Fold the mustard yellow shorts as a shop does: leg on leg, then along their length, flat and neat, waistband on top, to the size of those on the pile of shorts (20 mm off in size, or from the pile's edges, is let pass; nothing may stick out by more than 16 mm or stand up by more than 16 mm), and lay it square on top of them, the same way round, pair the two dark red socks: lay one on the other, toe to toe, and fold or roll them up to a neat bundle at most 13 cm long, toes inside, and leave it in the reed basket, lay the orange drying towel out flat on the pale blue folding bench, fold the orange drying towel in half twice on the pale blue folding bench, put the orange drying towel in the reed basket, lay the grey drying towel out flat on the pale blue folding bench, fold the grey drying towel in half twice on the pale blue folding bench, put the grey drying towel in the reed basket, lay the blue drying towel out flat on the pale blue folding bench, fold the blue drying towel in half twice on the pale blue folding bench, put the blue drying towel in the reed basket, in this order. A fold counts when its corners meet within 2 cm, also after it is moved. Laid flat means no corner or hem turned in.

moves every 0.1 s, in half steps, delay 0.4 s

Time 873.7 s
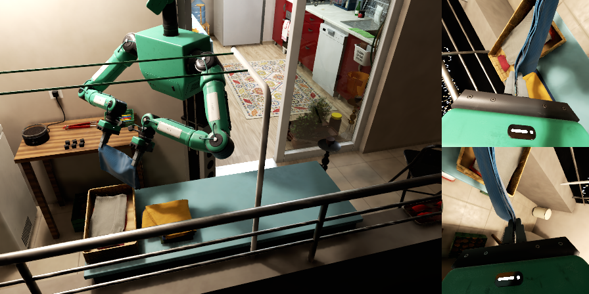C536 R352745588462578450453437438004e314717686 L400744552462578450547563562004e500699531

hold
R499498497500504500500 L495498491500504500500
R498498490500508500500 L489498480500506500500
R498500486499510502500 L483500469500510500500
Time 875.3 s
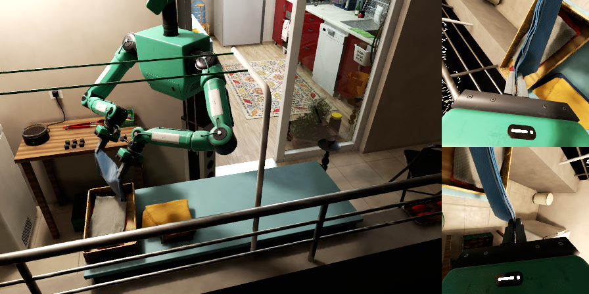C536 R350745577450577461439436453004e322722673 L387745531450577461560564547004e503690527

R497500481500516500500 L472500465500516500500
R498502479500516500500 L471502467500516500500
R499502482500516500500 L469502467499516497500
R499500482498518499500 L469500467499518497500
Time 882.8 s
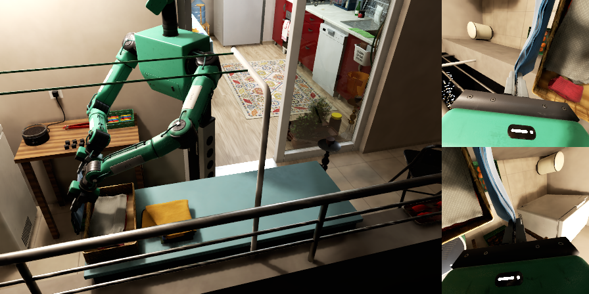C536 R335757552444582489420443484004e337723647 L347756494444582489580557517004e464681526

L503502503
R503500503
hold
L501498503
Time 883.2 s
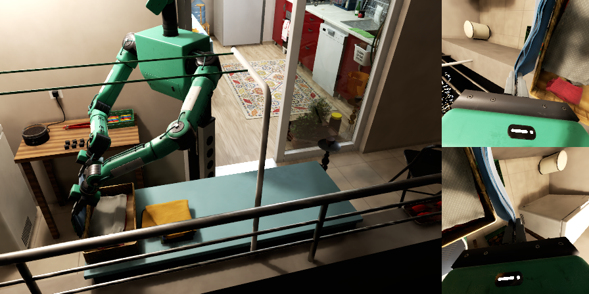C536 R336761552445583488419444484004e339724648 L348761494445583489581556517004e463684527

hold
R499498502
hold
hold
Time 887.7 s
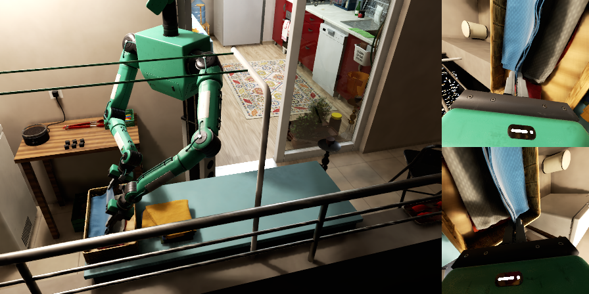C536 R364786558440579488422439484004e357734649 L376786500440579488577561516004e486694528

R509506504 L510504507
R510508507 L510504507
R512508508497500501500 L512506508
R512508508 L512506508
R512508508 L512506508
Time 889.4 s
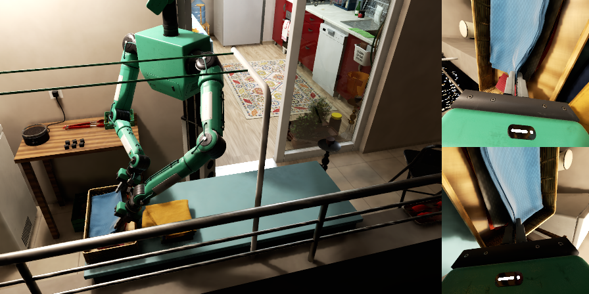C536 R372795560440579487423438484004e362737650 L383793503440579488577562516004e491697529

hold
hold
hold
R497496503500500500510 L498496504500498500510
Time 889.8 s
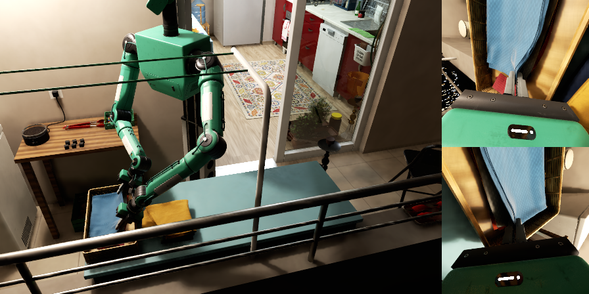C536 R373797561440579487423438484004e364737650 L384794503440579488577561516004e492698530

L497494503
R497496503 L496494505
R497496501 L495494502
R497496501
hold
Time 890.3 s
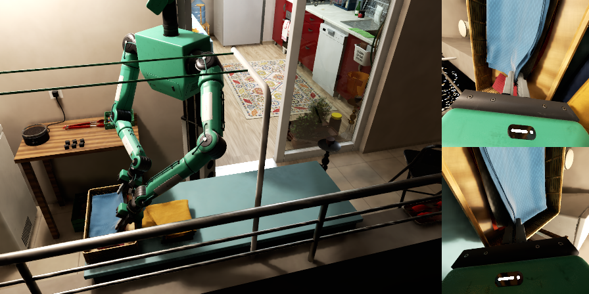C536 R373797561440579487423438484006e364737650 L384795503440579488577561516014e492698530

L500496504
hold
hold
hold
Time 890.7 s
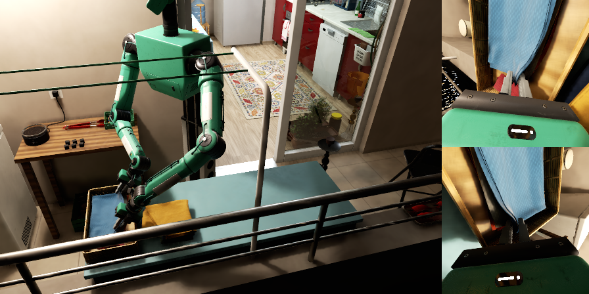C536 R372796561440579487423438484014e363737650 L383794503440579488577561517014e491698530

R503496503 L503496503
R505494504 L506492505498502499500
R508490506 L510488507
R512488508 L513488506
R513488506 L513488506499500502500
R511488505 L512486508
R511486505 L512486508
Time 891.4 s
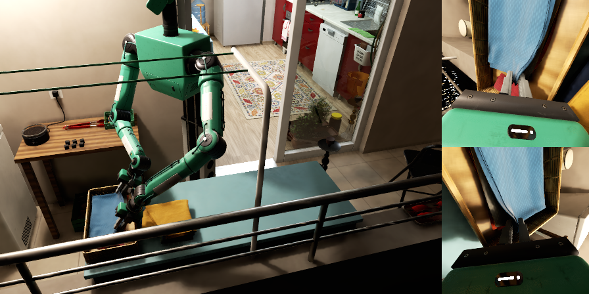C536 R372796561440579487423438484014e363737650 L384793503440579488577561516014e492697530

R511486505 L510486507
R511488505 L510488507
R511488505 L511486505
R511486505 L511486505
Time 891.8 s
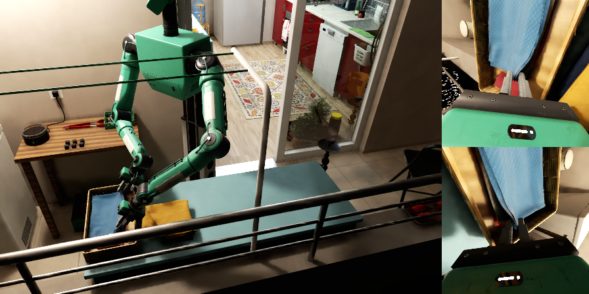C536 R375793561440579487423439484014e364737651 L387791503439578487577562515014e496696529

R509484504 L508486506
R506484505e495494491 L506484507499500497500
R505482504501500498500e495494491 L506484505
R505482504 L505484504501500498500
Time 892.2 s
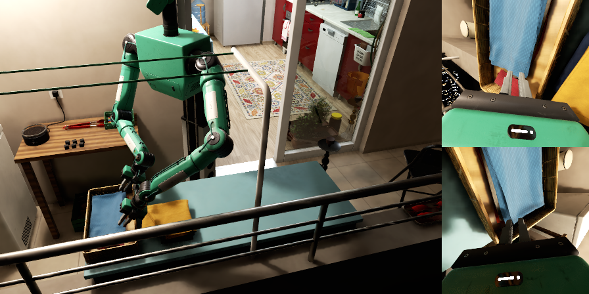C536 R378791562440579488423439484014e365738650 L389789504439578487577562515014e499695529

R505484504 L505484504
R503488503 L503488503
R502492501 L503492503
L500494504
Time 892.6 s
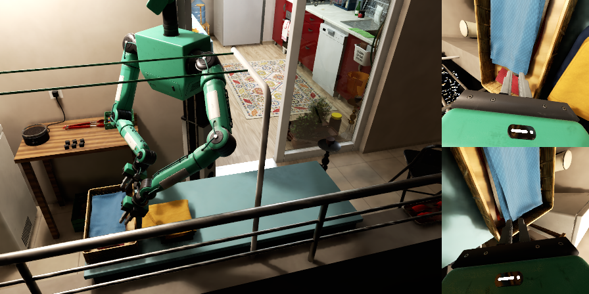C536 R379787562440579488423439484014e364737650 L391786504440579487578561515014e502693529

hold
R500498504
hold
R498498504501500498500 L501498503501500498500
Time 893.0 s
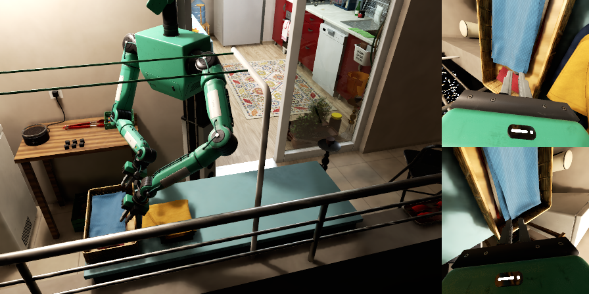C536 R380785562440579488422439484014e364737650 L392784504441579488578561515014e503692528

R497496501502500496500 L499496502501500494500
R498492499501500494503 L495492502501500487503
R496490498500500489500 L493490501504500482500
R494490499502500486500 L493490501505500478500
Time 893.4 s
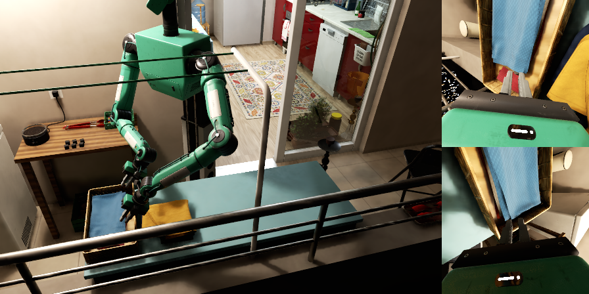C536 R380785563441580488422439484014e364737650 L392784505441580488578561516014e503692528

R494490499504500486500 L492490499506500476500e454478486
R494492499504500486504 L492492499504500476504
R495492498502500486500 L492494499504500476500
R495492498502500486500 L494496499504500476500
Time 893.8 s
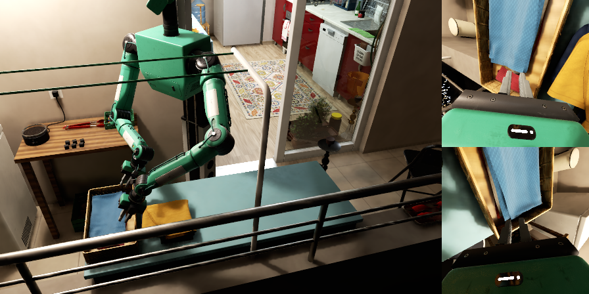C536 R380784562446583489418445483017e363737650 L391783504449586489584552517017e499690527

R494494499502500486500 L492496499504500476500
R492494499503500484500 L492498499504498476500
R490496498505500485500 L492498499506498476500
R490496498504500486503 L492498499505500478503
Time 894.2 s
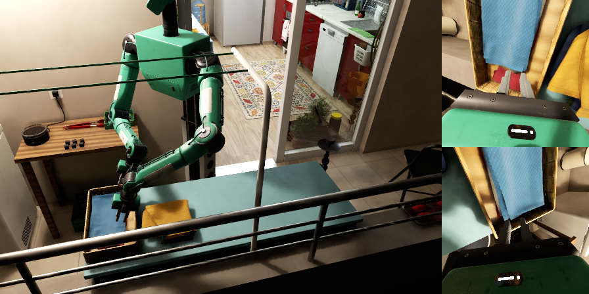C536 R378782561455589491413454482021e362737650 L389782503466594493592535518021e490686524

R494498499502500490500 L494498499503500484500
R496498500501500494500 L496496500500500489500
hold
L500496504
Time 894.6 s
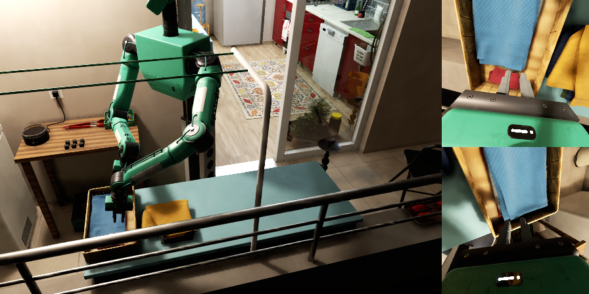C536 R377782560466594493408465481023e360736651 L387782502483599497596517520021e479685524

L501498503500500500500
L501498503
hold
hold
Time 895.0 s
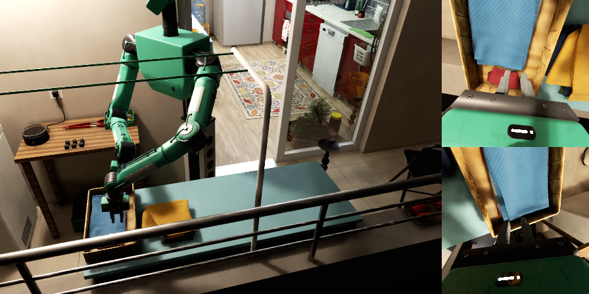C536 R376782560470595494407470481024e359736651 L387782502490599498597510520024e473684525

hold
hold
L499496502
hold
L499498502
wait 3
R498502504501500498497
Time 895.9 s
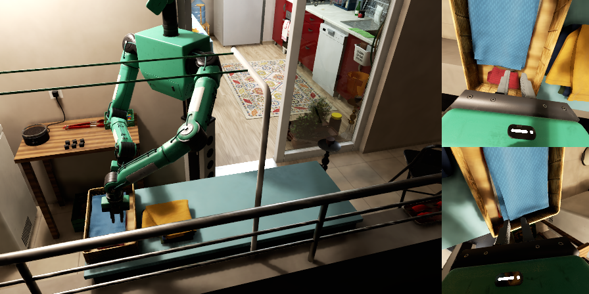C536 R376782560470595494407469481024e359736651 L387781502490599498597510520024e473684525

R496508505500500496494
R491514505501500494500
R490518507501500492495
R491520505502500490500
R490520507502500490496
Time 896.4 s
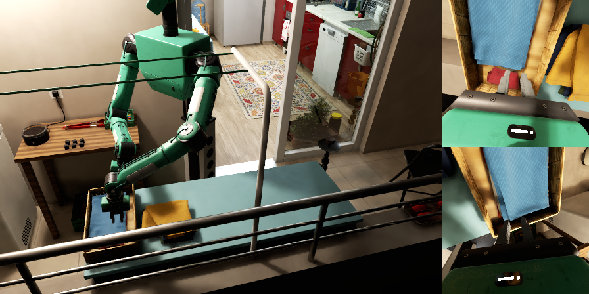C536 R376782560471595494407470481018e359736651 L387782502490599498597510520024e473685525

R493520506500500489500
R493520506500500489500
R492520508502500490500
R492520508501500492492
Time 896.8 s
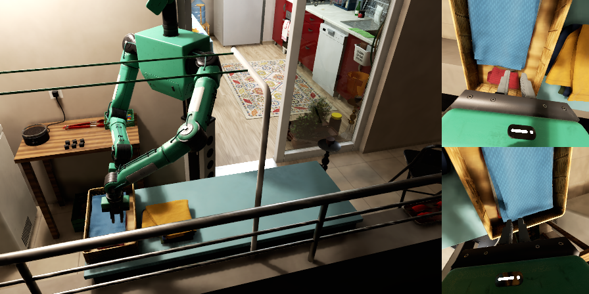C536 R374786560476597495405476480013e359737652 L387782502490599498597510520024e473685525

R493520506501500494500
R494522504501500494500
R498522504501500494500
R501520503500500496500
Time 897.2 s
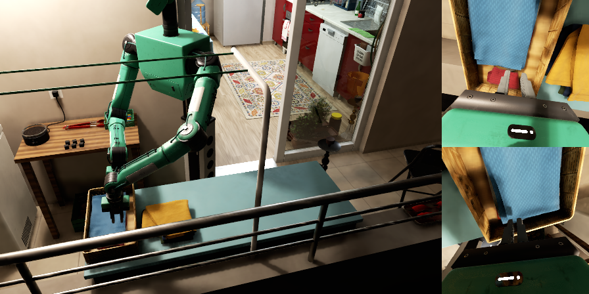C536 R372791561484599497403484480008e358737654 L387782502490599498597510520024e473685525

R501514503
R499508502
R499504502500500500500
hold
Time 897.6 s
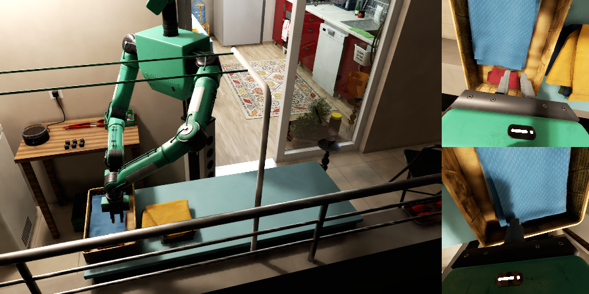C536 R371796562489599497403489480000e358738655 L387782502490599498597510520024e473685525

hold
hold
R500500504
R500502504
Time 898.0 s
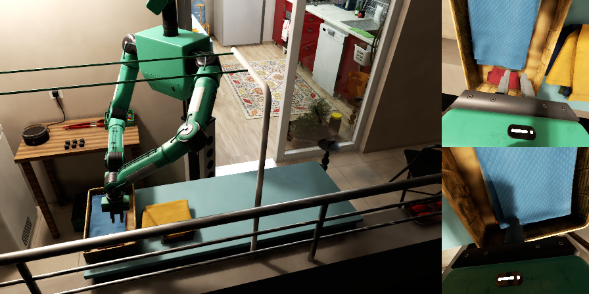C536 R371799562490599498403489480000e359738655 L387782502490599498597510520024e473685525

R503502503
R505500502
R505498502
R505498504
hold
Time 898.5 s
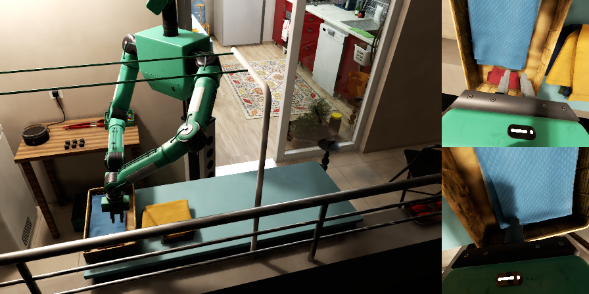C536 R371799562490599498403489480000e359738655 L387782502490599498597510520024e473685525

hold
hold
hold
R501502503
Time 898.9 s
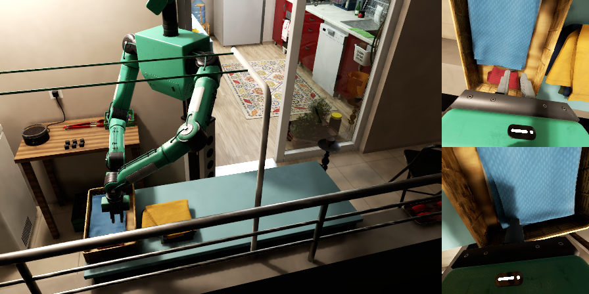C536 R373799562490599498403489480000e359738655 L387782502490599498597510520024e473685525

R501504503
R503502503
hold
R505498502
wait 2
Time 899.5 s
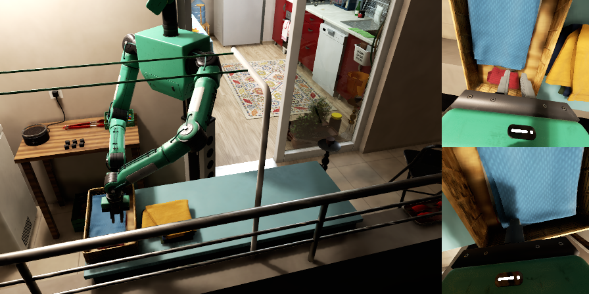C536 R373800562490599498403489480000e360738655 L387782502490599498597510520024e473685525

R501498503
hold
hold
R499500502
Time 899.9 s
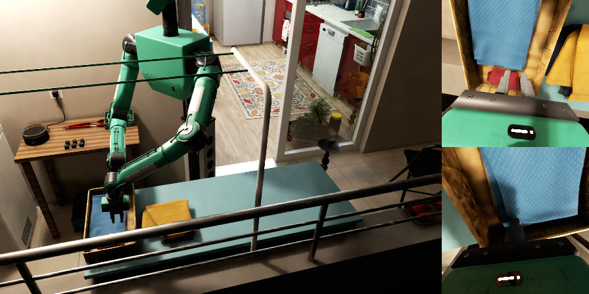C536 R374800562490599498403489480000e360738655 L387782502490599498597510520024e473685525

R499502502
hold
hold
hold
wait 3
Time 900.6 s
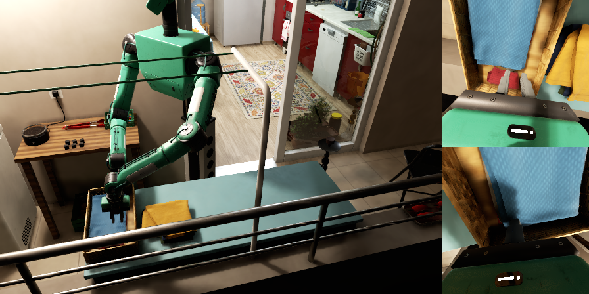C536 R374801562490599498403489480000e360738655 L387782502490599498597510520024e473685525

R501500503
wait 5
R499500502
R499502502
hold
hold
hold
hold
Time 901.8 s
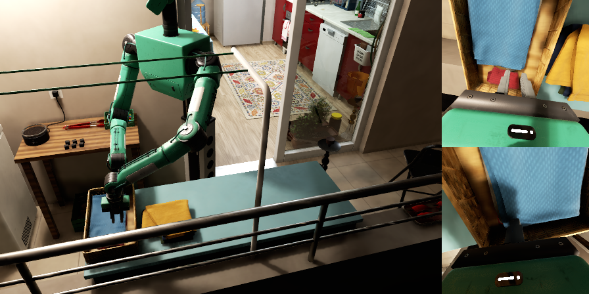C536 R374801562490599498403489480000e360739655 L387782502490599498597510520024e473685525

hold
R500500504
R500502504
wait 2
R499498502
hold
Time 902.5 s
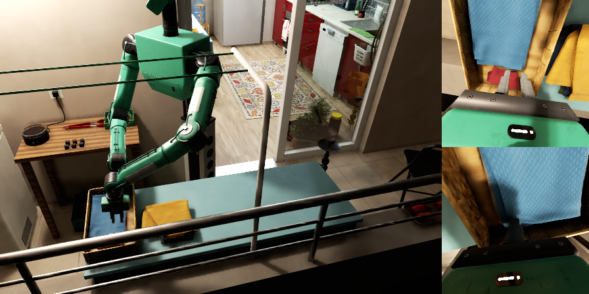C536 R374802562490599498403489480000e360739655 L387782502490599498597510520024e473685525

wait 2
R503498503
R505498504
R505500502
R505500502
R503498503
hold
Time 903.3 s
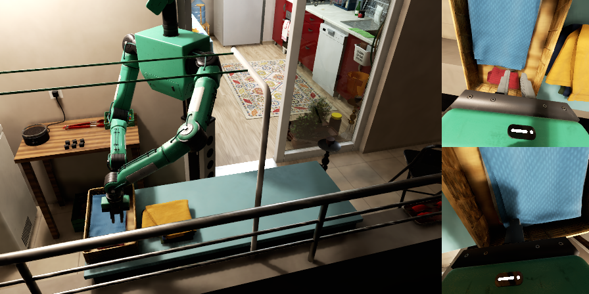C536 R374802562490599498403489480000e360739655 L387782502490599498597510520024e473685525

hold
hold
hold
R501490503
R499482502
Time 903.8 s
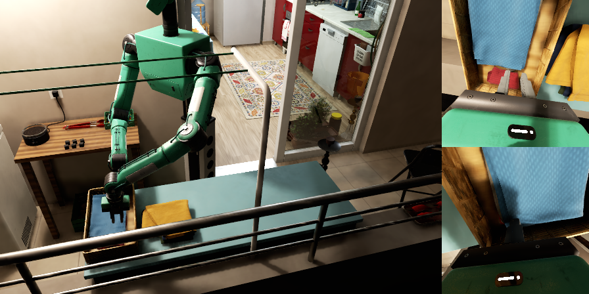C536 R375802563490599498403489480000e361739655 L387782502490599498597510520024e473685525

R499476502
R499470502
R500468500
R501466498499500502500
R502468496
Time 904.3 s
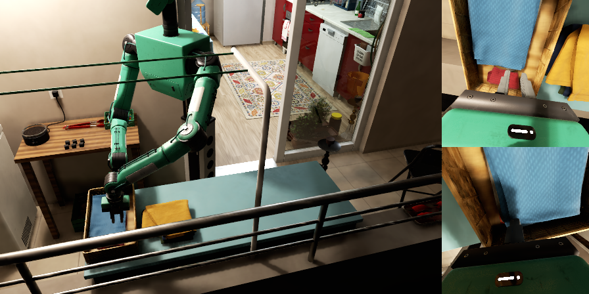C536 R375800562490599498403489480000e361739656 L387782502490599498597510520024e473685525

R502468496501500503500
R502468495501500503500e492488483
R502470495498500504500
R500478496
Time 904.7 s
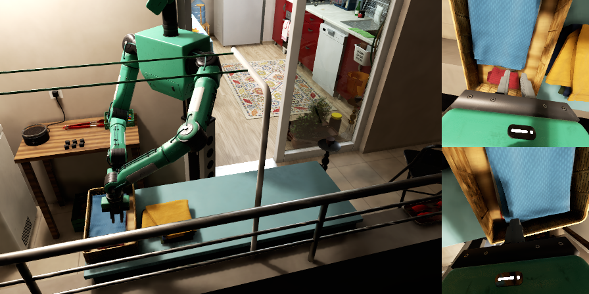C536 R375793562489599497403489480000e360738655 L387782502490599498597510520024e473685525

R500486500
hold
hold
hold
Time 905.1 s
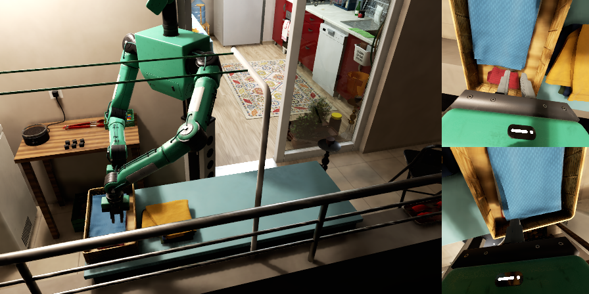C536 R375786560487599497403486480000e358737653 L387782502490599498597510520024e473685525

R499486502498498504512 L501486503499498502511
R499472502499496506528 L502474505498496504525
R499456502499496508500 L503460508498496505500
R497448503498494510523 L506454511499496508517
R494448504495490515500 L507452514499490508500e529474489
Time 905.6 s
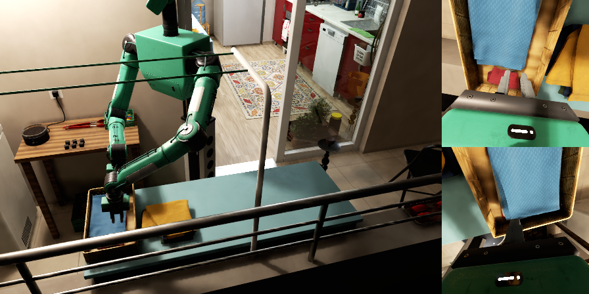C536 R375785560487599497403486480000e358736652 L387782502490599498597510520024e473685525

R491454505494486519523 L510456517497486507515
R487456510493486521500 L514458524497484507500
R483454510491486520518 L520456529497484507513
R482454512492486518500 L523456532497486507500
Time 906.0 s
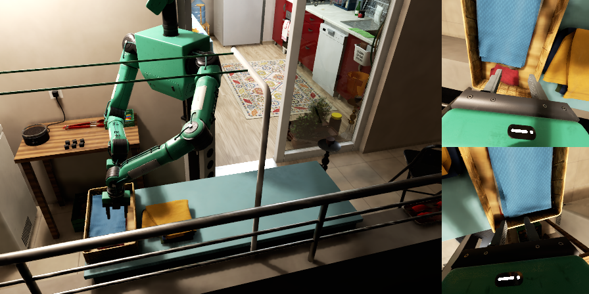C536 R375777560481598495405480477049e356735651 L387774503486599496596515523066e479681523

R482456512495486517515 L522458534497488507512
R480458511495488515500 L520458533498488505500
R480460511494490513506 L521460531499488506504
R485470509496492509500 L515470524500492504500
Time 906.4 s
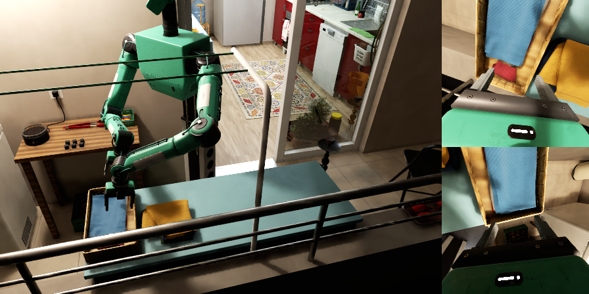C536 R372767561467594487412465469089e351733651 L391765507481598492592521533094e487675521

R490480507499494508500 L510482517499496502500
R496490505 L505490509
hold
R499498502
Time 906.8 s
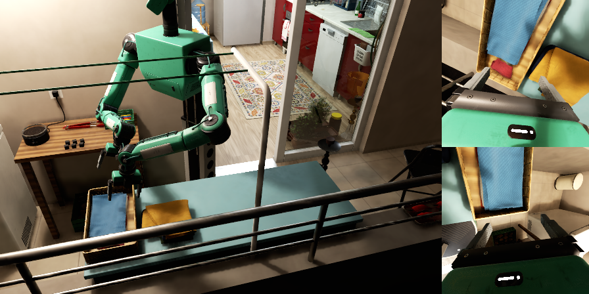C536 R368758563458588479420453462110e345731653 L396756514476596488587526542110e497672521

hold
hold
hold
hold
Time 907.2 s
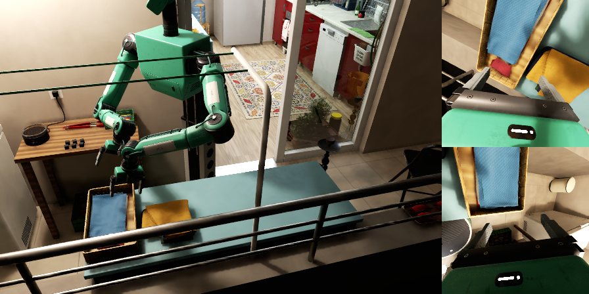C536 R367755563455587478423450461110e343730653 L397754516476596488586527543110e499671521

hold
hold
hold
hold
